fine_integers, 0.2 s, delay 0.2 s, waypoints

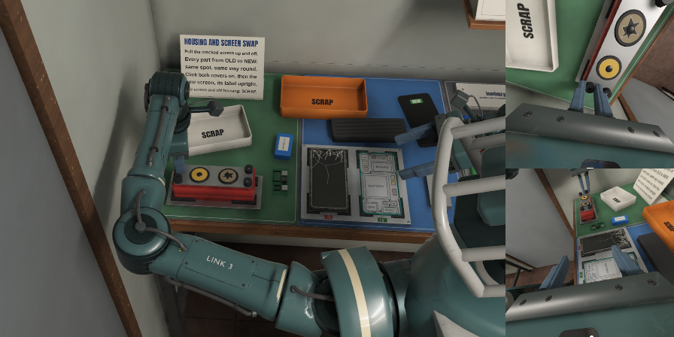R 365 4 148, 20 84 -51, 97 -24 0, 78. L 488 434 73, 0 0 -100, -100 7 0, 17. Base. Camera -308 417 1010, 62 -11 -77, -17 -98 0
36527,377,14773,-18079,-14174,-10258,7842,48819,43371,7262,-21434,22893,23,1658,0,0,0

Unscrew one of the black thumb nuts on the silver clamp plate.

36520,318,14774,-18079,-14166,-10230,7842,48849,43316,7217,-29283,11212,15,686,-5,-2,0
